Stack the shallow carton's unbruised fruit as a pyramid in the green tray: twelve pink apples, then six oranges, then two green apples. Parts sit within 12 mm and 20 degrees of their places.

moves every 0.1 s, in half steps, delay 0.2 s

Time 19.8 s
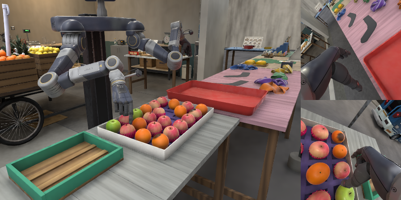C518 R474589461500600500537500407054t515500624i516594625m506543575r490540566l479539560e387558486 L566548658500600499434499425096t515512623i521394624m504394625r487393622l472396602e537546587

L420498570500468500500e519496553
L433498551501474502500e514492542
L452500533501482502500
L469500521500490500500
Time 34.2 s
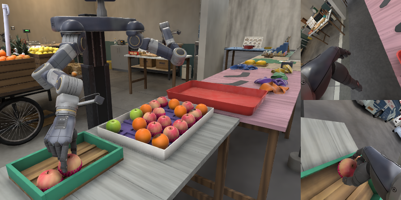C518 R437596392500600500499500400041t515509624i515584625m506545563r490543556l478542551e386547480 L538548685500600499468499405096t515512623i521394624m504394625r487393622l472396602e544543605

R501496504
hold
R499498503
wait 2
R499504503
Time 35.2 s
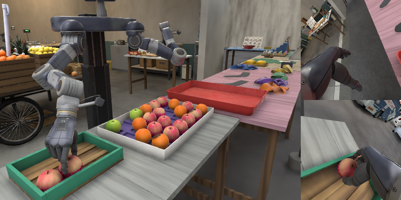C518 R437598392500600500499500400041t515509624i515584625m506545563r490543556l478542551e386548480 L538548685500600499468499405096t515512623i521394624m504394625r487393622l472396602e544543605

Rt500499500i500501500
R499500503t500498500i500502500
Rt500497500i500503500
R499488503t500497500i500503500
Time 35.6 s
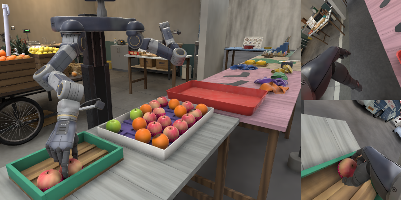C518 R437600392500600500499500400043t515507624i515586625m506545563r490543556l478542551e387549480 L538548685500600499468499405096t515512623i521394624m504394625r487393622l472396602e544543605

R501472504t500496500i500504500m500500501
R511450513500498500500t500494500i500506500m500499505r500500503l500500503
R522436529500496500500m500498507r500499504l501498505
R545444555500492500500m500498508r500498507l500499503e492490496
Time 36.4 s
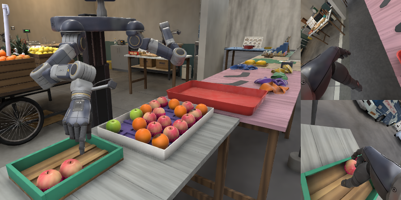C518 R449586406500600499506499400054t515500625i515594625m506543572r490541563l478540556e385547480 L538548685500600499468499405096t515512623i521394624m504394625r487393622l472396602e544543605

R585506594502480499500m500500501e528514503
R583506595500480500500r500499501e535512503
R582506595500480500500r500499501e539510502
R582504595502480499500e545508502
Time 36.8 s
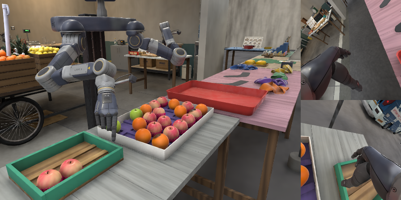C518 R468587426500600500520500402054t515500625i515594625m506544574r490542565l478539559e389551481 L538548685500600500468499405096t515512623i521394624m504394625r487393622l472396602e544543605

R581504594502482499500e553506502
R583504593500484500500r500500501e559502502
R580504592500484500500e563500505
R570504580500488500500e559500508
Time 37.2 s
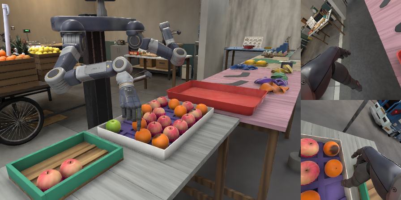C518 R486588447500600500534500406054t515500625i515594625m506544574r490541565l478539559e398553482 L538548685500600499468499405096t515512623i521394624m504394625r487393622l472396602e544543605

R557504566500492500500e553498508
R538502546
R522498529502498499500
R508498512
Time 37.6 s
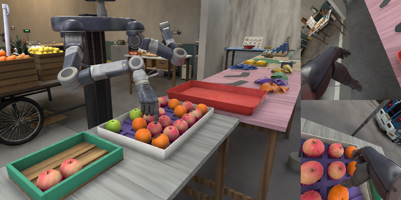C518 R499589462500600500541500409054t515500625i515594625m506544574r490541566l478539559e410553483 L538548685500600499468499405096t515512623i521394624m504394625r487393622l472396602e544543605

hold
R498500501
hold
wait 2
R496498499
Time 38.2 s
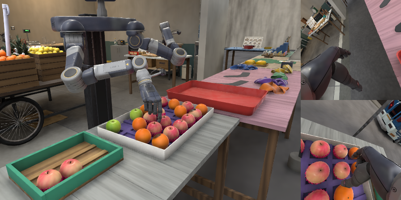C518 R503589466500600500542501409054t515500625i515594625m506544574r490541566l478539559e414553484 L538548685500600499468499405096t515512623i521394624m504394625r487393622l472396602e544543605

hold
R496500499
hold
hold
hold
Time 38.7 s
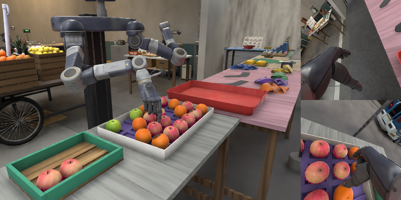C518 R503590466500600501542501409054t515500625i515594625m506544574r490541566l478539559e414553484 L538548685500600499468499405096t515512623i521394624m504394625r487393622l472396602e544543605

R498508501t500501500i500498500
R498522501t500508501i500492501m500500499r500500498l501500499
R499542498t500502500i500497500m499500500r500499500l501500500
R499554498t501509500i501491500m500500498r500500498l501500499
R498546501t500497499i500503499m500500501r500500501l500500501e496514508
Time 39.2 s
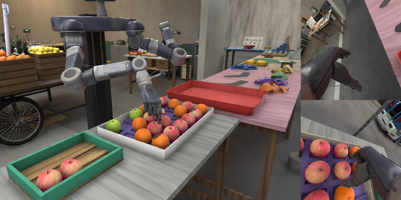C518 R503592466500600500542501409051t515502625i515591626m506544574r490541566l478539559e413554485 L538548685500600499468499405096t515512623i521394624m504394625r487393622l472396602e544543605

R496530501t500500499i500499500
R497512499497500499500t500507500i500492500
Rt500512500i500488500
R496500501t500501500i500494500
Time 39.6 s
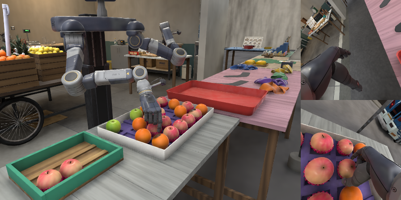C518 R503601466500600501542501409045t515505625i515588625m506544574r490540565l479539559e412557486 L538548685500600499468499405096t515512623i521394624m504394625r487393622l472396602e544543605

Rt500506500m500500499r500500499l500500499
Rt500514499i501488499m500500497r500500497l500500497
R498498501t501521498i502482498l501500497
R498488501m500500497r500500497
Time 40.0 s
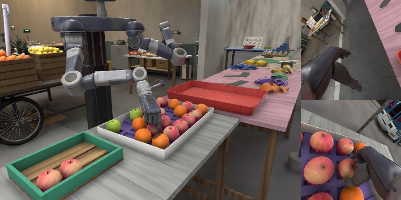C518 R503602465500600499542500409043t515506624i515585626m506544574r490540566l479539559e412558487 L538548685500600499468499405096t515512623i521394624m504394625r487393622l472396602e544543605

R497472499t501521498i502480498m500500497r500500497l501501498
R492446494500502500500m500500497l500500498
R485424486500504500500m500500497r500500497l500500498
R469412468500508500500m500500497r500500497l500500498e488462477
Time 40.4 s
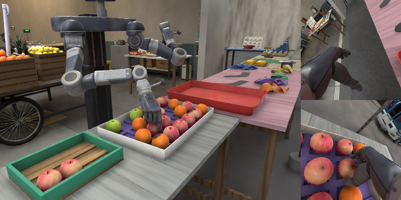C518 R503600465500600500542500409041t515508624i515584625m506544570r490540562l479540556e412557486 L538548685500600499468499405096t515512623i521394624m504394625r487393622l472396602e544543605

R450414449500512500500e474460473
R433432431500514500500m500500497r500501497l500501498e459470478
R422454420502516499500e451482484
R415474414500518500500m500500497l500501498e446490490
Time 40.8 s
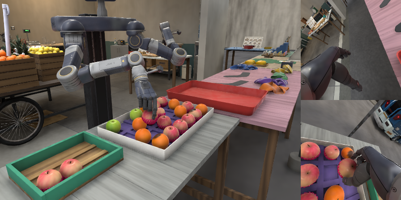C518 R496582459500600499536499407040t515508624i515584625m506544567r490540559l479540554e409550482 L538548685500600499468499405096t515512623i521394624m504394625r487393622l472396602e544543605

R415492412500520500500m500501498r499501499e448496496
R415502412500520500500e451500499
R415510412500520500500e456502502
R417516411500518500500t502520498r500502499l500501500e461502504
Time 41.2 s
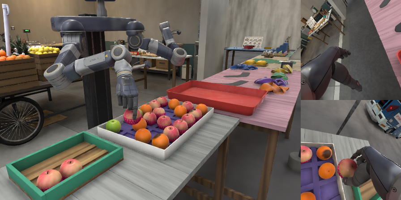C518 R479576440500600500523500403041t515508624i515584625m506544564r490541557l478541551e398547479 L538548685500600499468499405096t515512623i521394624m504394625r487393622l472396602e544543605

R417522413498518501500e468502504
R418534417498518501500e472504505
R425544424500516500500e479508507
R440552439500512500500e488512508
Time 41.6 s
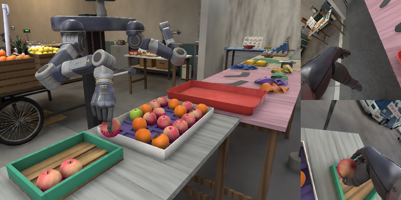C518 R463579423500600501511501401041t515508624i515584625m506545563r490543556l478542551e389548480 L538548685500600499468499405096t515512623i521394624m504394625r487393622l472396602e544543605

R458556461498508501500e496516508
R477546480e501516508
R492528494e502510506
R498512501
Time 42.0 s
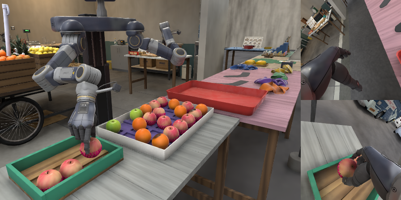C518 R448591406500600501500501400041t515509624i515584625m506545563r490543556l478542551e386550481 L538548684500600499468499405096t515512623i521394624m504394625r487393622l472396602e544543605

hold
hold
R501498502
R501500502
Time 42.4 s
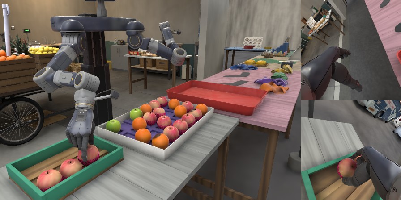C518 R447596405500600500500500400041t515509624i515584625m506545563r490543556l478542551e386552482 L538548685500600499468499405096t515512623i521394624m504394625r487393622l472396602e544543605

R501506502
R498512501
R498516501
R499516503t501515499i501485499
R501510502t500505500i500495500
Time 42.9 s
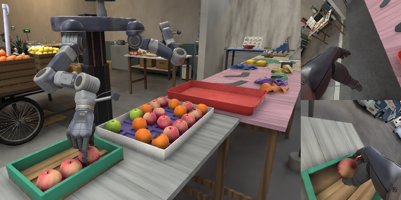C518 R447597405500600500500500400041t515509624i515584625m506545563r490543556l478542551e386552482 L538548685500600499468499405096t515512623i521394624m504394625r487393622l472396602e544543605

Rt500499500i500501500
R498500501t500498500i500502500
R498498501t500497500i500503500
R499488503i500503500
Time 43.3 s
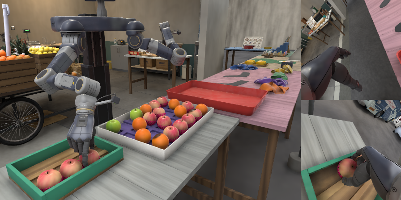C518 R447600405500600500500500400043t515507624i515585626m506545563r490543556l478542551e386553483 L538548685500600499468499405096t515512623i521394624m504394625r487393622l472396602e544543605

R504474505t500496500i500504500m500500501
R520452515t500495500i500506500m500499505r500500503l500500503
R538438527m500500506r500498506l501498505
R565444546500498500500m500500506r500496505l501497506e530476484
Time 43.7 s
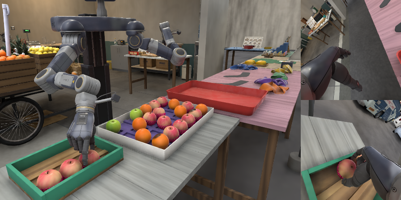C518 R447598405500600500500500400048t515504624i515589626m506545563r490543556l478542551e386553483 L538548685500600499468499405096t515512623i521394624m504394625r487393622l472396602e544543605

R589456561500496500500m500500506r500498505e546478485
R600474568500494500500m500499505r500501503l500500502e558488492
R603488570500492500500r500501503l500500502e568494497
R605498571502492499500r500500502e571492500
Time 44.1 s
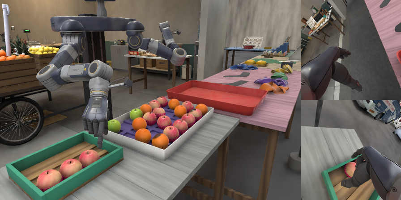C518 R458587413500600500500500400054t515500624i515593626m506544570r490540562l479540557e392548480 L538548685500600499468500405096t515512623i521394624m504394625r487393622l472396602e544543605

R605504571502492499500e577492504
R603508570500492500500r500499501e580496512
R603512570500494500500e583492517
R603512570500494500500e587488522
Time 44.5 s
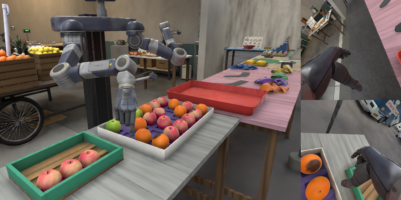C518 R484585430500600500507500400053t515500624i515593626m506543574r490541565l478539559e408547480 L538548685500600499468499405096t515512623i521394624m504394625r487393622l472396602e544543605

R600512568500494500500e587486528
R587510562499494498500
R574508552
R549506534
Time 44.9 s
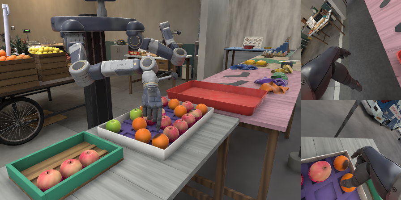C518 R507588445499600500511500401053t515500624i515593626m506543574r490540566l478539559e426545485 L538548685500600499468499405096t515512623i521394624m504394625r487393622l472396602e544543605

R528502520
R511500509
hold
hold
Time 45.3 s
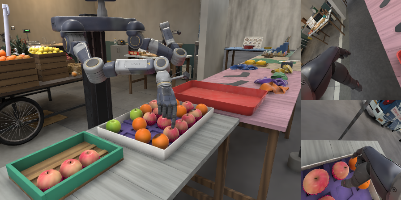C518 R520590454500600500513500401053t515500624i515593626m506543574r490540566l478539559e437543490 L538548685500600499468499405096t515512623i521394624m504394625r487393622l472396602e544543605

hold
R495502497504500499500t500503500i500498500
R494508496510500497500t500509501i500492501m500500499r500500499l501500499
R496520493518500496500t500504500i500497500m500501500r500500501l501500500
